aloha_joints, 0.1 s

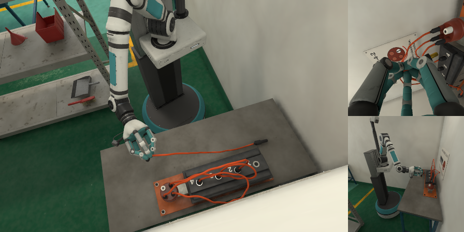R joints 51 29 115 118 61 103, 605 -369 1117, 99 1 -15, -5 95 -31, 5, tips 0 -12 143, 9 -10 141, 10 7 142, 0 6 140, -13 -1 144. Torso joints 704. Base. Camera 853 -335 1828, -42 16 -89, 52 85 -9
[0.895, 0.505, 2.011, 2.058, 1.069, 1.806, 0.03, 0.000, -0.012, 0.143, 0.009, -0.010, 0.141, 0.010, 0.007, 0.142, 0.000, 0.006, 0.140, -0.013, -0.001, 0.144, 0.704, 0.000, 0.000, 0.000]

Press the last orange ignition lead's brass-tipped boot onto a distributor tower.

[0.915, 0.715, 1.841, 2.064, 1.199, 1.947, 0.11, 0.000, 0.010, 0.126, -0.019, 0.006, 0.117, -0.011, -0.016, 0.116, 0.011, -0.016, 0.117, 0.020, 0.006, 0.115, 0.704, 0.000, 0.000, 0.000]
